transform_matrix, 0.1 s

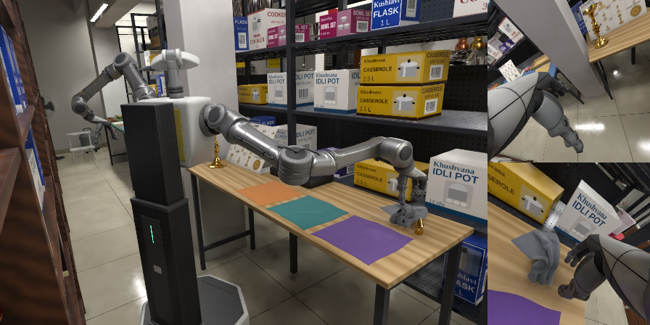R 277 -894 117, 0 1 -100, 85 -53 0, 50, tips 13 18 134, 25 84 135, 7 84 136, -11 43 71. L 99 650 271, 0 0 -100, -100 0 0, 104, tips 9 10 133, 25 -112 135, 7 -113 135, -11 -113 131. Base. Camera -915 -985 597, 79 54 -28, 55 -83 -6
right matrix: 0.529 0.849 0.001 0.277 0.849 -0.529 0.009 -0.894 0.008 -0.004 -1.000 0.117; gripper: 0.050; thumb: 0.013 0.018 0.134; index: 0.025 0.084 0.135; middle: 0.007 0.084 0.136; ring: -0.011 0.043 0.071
left matrix: 0.000 -1.000 -0.002 0.099 -1.000 0.000 -0.001 0.650 0.001 0.002 -1.000 0.271; gripper: 0.104; thumb: 0.009 0.010 0.133; index: 0.025 -0.112 0.135; middle: 0.007 -0.113 0.135; ring: -0.011 -0.113 0.131
base: 0.000 0.000 0.000

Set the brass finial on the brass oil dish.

right matrix: 0.566 0.825 0.002 0.257 0.825 -0.566 0.001 -0.927 0.002 0.001 -1.000 0.104; thumb: 0.013 0.017 0.135; index: 0.025 0.084 0.136
left matrix: 0.000 -1.000 -0.002 0.100 -1.000 0.000 -0.001 0.650 0.001 0.002 -1.000 0.271
